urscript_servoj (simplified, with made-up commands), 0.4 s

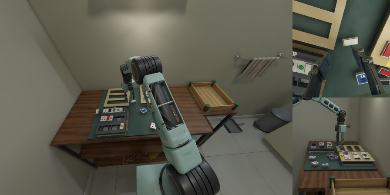R joints -20 53 2 68 -1 59 -10, 612 221 102, -1 0 -100, 52 -85 0, 57. Torso joints 419. Base. Camera 1 129 709, 71 -5 -70, -8 -100 0
servoj([-0.3461, 0.9219, 0.0285, 1.1934, -0.0231, 1.0321, -0.1710])
rq_move(150)
set_torso([0.419])
set_base([0.000, 0.000, 0.0000])

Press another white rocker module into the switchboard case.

servoj([-0.3223, 0.9908, -0.0005, 1.1106, -0.0062, 1.0400, -0.1089])
set_base([0.000, 0.000, -0.0001])
